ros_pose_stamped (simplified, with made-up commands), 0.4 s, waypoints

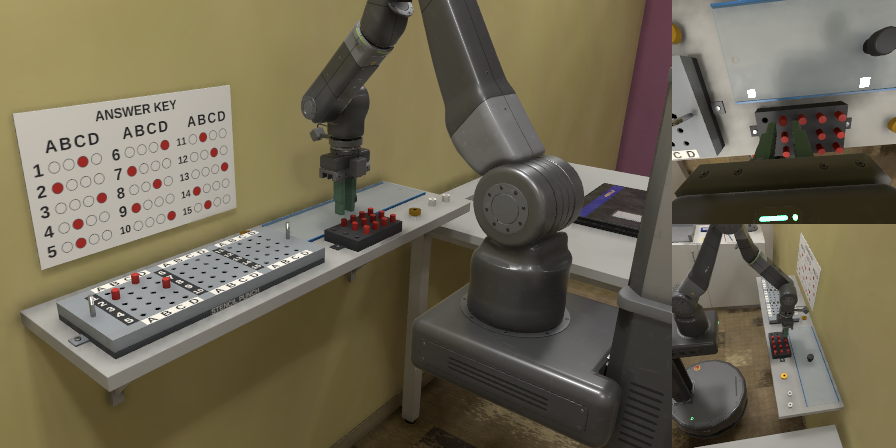R 511 -126 67, 0 0 -100, -1 -100 0, 21. Base. Camera -270 814 498, 61 -71 -36, -76 -65 1
pose: {position: {x: 0.5108, y: -0.1255, z: 0.0668}, orientation: {x: 1.000, y: -0.004, z: 0.000, w: 0.001}}
gripper: {position: 0.0214}
base: {forward: 0.0000, left: 0.0000, turn_left: 0.000}

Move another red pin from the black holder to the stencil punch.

pose: {position: {x: 0.5110, y: -0.1235, z: 0.0416}, orientation: {x: 1.000, y: -0.004, z: 0.000, w: 0.002}}
